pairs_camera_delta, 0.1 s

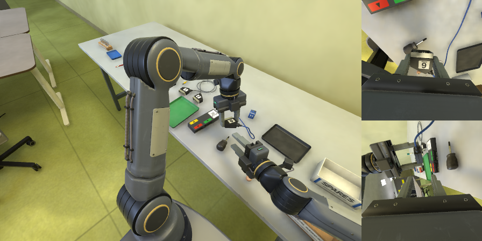R 195 75 595, -35 -50 79, 7 83 56, 42. L 197 4 681, 16 79 59, 96 -27 11, 50. Camera 1438, 0 -65 -76

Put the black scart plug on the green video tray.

R: position x=-4 y=+16 z=-22 rotation rx=-2.0 ry=-11.1 rz=-4.3 | L: position x=+0 y=+0 z=+0 grip=-18
